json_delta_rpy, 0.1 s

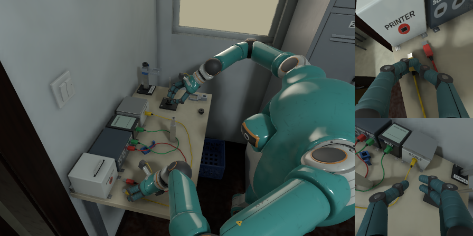R 491 -227 129, 68 16 -71, 44 -87 22, 20, tips 0 -19 145, 12 18 147, -12 19 147. L 524 206 20, 69 -2 -72, -33 -90 -30, 0, tips 0 8 144, 12 2 142, -12 -15 148. Base. Camera 300 606 745, 15 -74 -65, -97 -23 4

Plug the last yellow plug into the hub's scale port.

{}
